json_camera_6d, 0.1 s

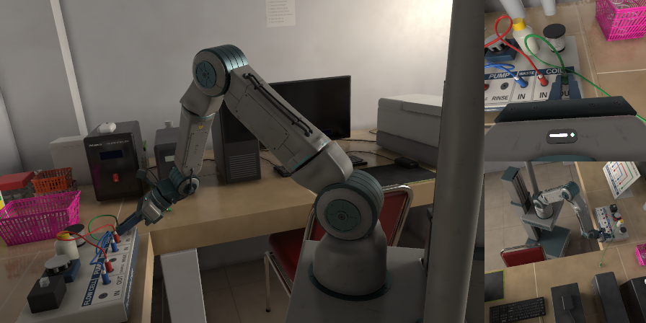R -337 189 934, -78 62 -2, -22 -25 94, 12. Base. Camera 486, -8 -95 -29
{"arm": {"position": [-0.337, 0.189, 0.934], "rotation": [-0.580, -0.742, -0.337, -0.223, -0.253, 0.941], "gripper": 0.012}, "base": [0.000, 0.000, 0.000]}

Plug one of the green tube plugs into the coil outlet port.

{"arm": {"position": [-0.338, 0.186, 0.934], "rotation": [-0.572, -0.747, -0.338, -0.222, -0.256, 0.941], "gripper": 0.000}, "base": [0.000, 0.000, 0.000]}
